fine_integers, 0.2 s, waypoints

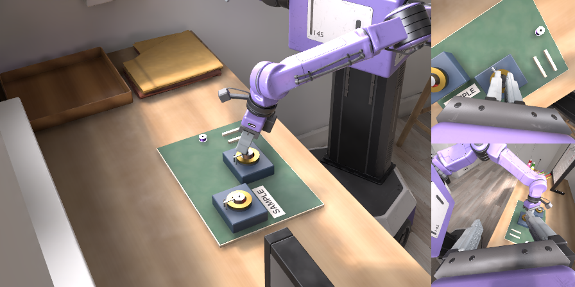R 383 -154 343, 18 84 -51, 95 -2 30, 94. L 622 15 81, 12 -31 -94, -94 -33 -1, 13. Camera 1571 716 1025, -60 -50 -62, -60 80 -6
38331,-15394,34317,-15623,-18048,-11873,9400,62207,1547,8097,23846,-16918,4112,1282

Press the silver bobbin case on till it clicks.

38323,-15382,34327,-15623,-18050,-11873,9400,62219,1536,7011,23845,-16913,4110,1282
